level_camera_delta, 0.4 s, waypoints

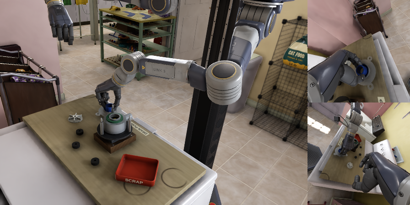R -312 294 927, 0 100 0, 53 0 -85, 16, tips 17 25 107, 17 68 108, 6 43 74, -10 40 66, -22 39 60. L -137 493 822, 0 100 0, 89 0 -46, 27, tips 15 -25 124, 24 -67 125, 7 -66 125, -10 -42 56, -22 -42 51. Base. Camera 567, 4 49 87, 100 -7 0

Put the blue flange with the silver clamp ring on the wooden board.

R501500500500500500500t500499500i500499500m500500500r500500500l500500500 L501524501500501500486t502486497i499508498m500506498r500500500l501502501 B500500500
